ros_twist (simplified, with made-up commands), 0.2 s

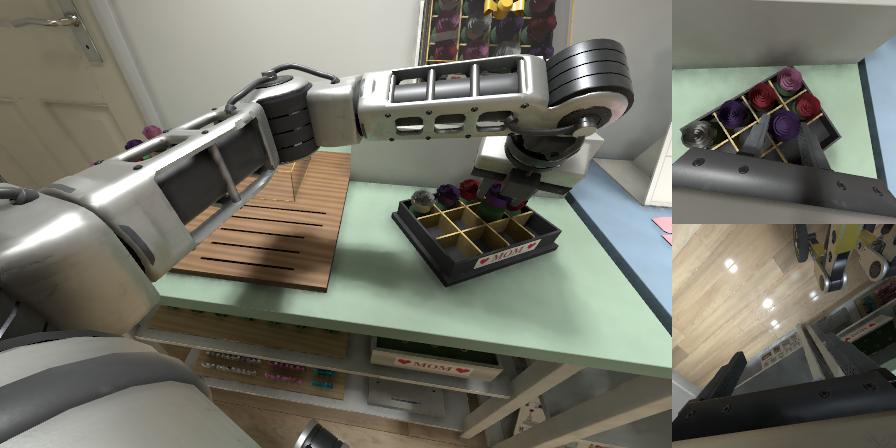R 221 -360 93, 0 0 -100, 0 100 0, 110. L 546 11 86, 50 6 -87, 12 -99 0, 39. Base. Head 32 42. Camera 111 44 343, 62 39 -68, 53 -85 0

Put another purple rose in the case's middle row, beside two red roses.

right_twist: {linear: {x: 0.000, y: 0.000, z: 0.000}, angular: {x: 0.00, y: 0.00, z: 0.00}}
right_gripper: {position: 0.110}
left_twist: {linear: {x: 0.000, y: 0.000, z: -0.023}, angular: {x: 0.00, y: 0.00, z: 0.00}}
left_gripper: {position: 0.029}
cmd_vel: {linear: {x: 0.000, y: 0.000}, angular: {z: 0.00}}
head: {pan: 0.00, tilt: 0.00}
